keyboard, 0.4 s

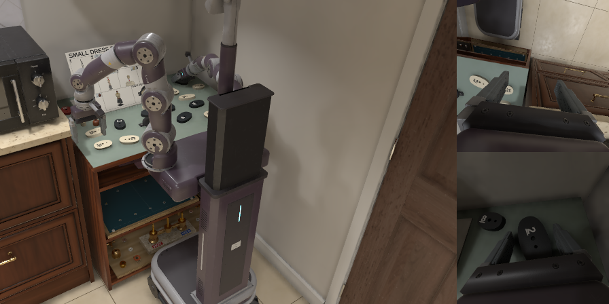R -187 1064 2172, -52 66 55, 74 1 68, 80. L -441 903 1325, 0 100 0, -81 0 -59, 94. Base. Camera 1884, 4 58 81, 100 -7 0

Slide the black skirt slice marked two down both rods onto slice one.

R> r1 x40
